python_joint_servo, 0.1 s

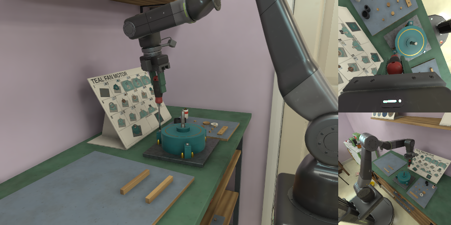R joints 8 37 65 -9 82 111, 588 -180 226, -9 -15 -98, -89 46 1, 33. Torso joints 454. Base. Camera 187 648 403, 39 -88 -28, -92 -40 -3
arm.servo_j([0.147, 0.641, 1.135, -0.165, 1.434, 1.931])
arm.gripper.move(0.033)
torso.move(0.454)
base.move(0.000, 0.000, 0.000)

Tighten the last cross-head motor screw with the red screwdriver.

arm.servo_j([0.143, 0.608, 1.193, -0.182, 1.333, 1.487])
arm.gripper.move(0.023)
